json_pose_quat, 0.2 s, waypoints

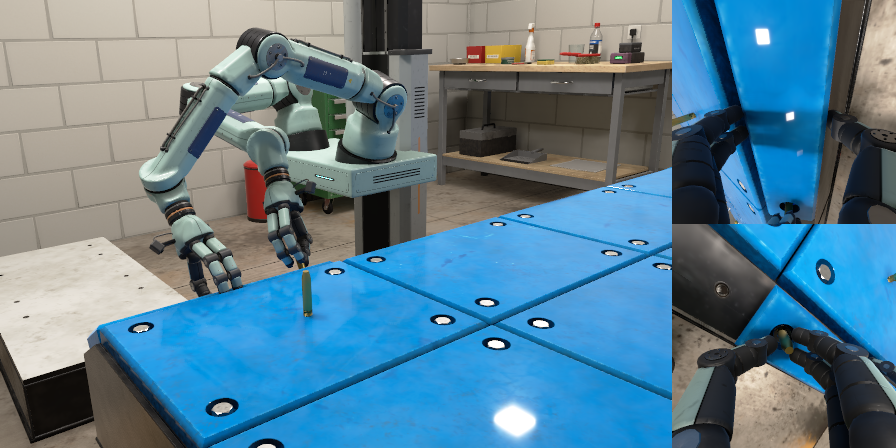R 463 415 44, 12 58 -81, 82 40 41, 16, tips 0 -20 177, 15 19 178, -15 18 178. L 665 432 13, -10 62 -78, -1 -78 -62, 103, tips 0 64 176, 15 -63 178, -15 -61 178. Camera 1140 1493 483, -56 -78 -28, -80 59 -3
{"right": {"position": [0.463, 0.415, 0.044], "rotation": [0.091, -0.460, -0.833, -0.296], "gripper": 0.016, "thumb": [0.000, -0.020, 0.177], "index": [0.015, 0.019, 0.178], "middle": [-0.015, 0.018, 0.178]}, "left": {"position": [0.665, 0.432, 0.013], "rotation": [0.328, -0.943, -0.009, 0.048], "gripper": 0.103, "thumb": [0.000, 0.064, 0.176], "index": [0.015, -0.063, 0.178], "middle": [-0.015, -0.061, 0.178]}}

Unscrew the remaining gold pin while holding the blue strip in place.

{"right": {"position": [0.462, 0.416, 0.045], "rotation": [0.142, -0.604, -0.735, -0.274], "index": [0.015, 0.018, 0.178]}, "left": {"position": [0.665, 0.436, 0.013], "rotation": [0.328, -0.943, -0.010, 0.047], "gripper": 0.088, "thumb": [0.000, 0.052, 0.177], "index": [0.015, -0.060, 0.179], "middle": [-0.015, -0.055, 0.178]}}
